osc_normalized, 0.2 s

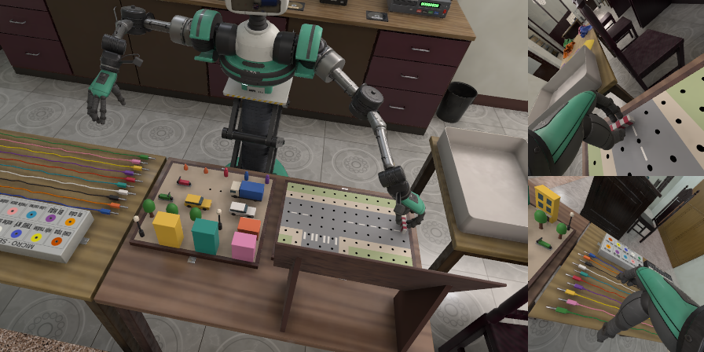R 460 -422 1024, 1 0 -100, 98 -17 1, 96, tips 15 -12 123, 21 106 124, 4 106 125, -13 107 122, -28 104 102. L 551 637 848, -2 -1 -100, 7 -100 0, 18, tips 15 -30 124, 24 -62 125, 7 -63 125, -10 -42 57, -22 -41 52. Base. Camera 1331 264 1790, -67 -10 -73, -21 98 5

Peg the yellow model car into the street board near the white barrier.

[0.000, 0.000, 0.000, 0.000, 0.000, 0.000, -1.00, 0.000, 0.000, 0.000, 0.000, 0.000, 0.000, 0.000, 0.000, 0.000, 0.000, 0.000, 0.000, 0.000, 0.000, 0.000, 0.008, -0.106, 0.123, 0.001, 0.000, -0.059, 0.56, -0.001, 0.006, 0.000, 0.000, 0.000, 0.000, 0.000, 0.000, 0.000, 0.000, 0.010, 0.025, 0.002, 0.006, 0.017, 0.000, 0.000, 0.000]
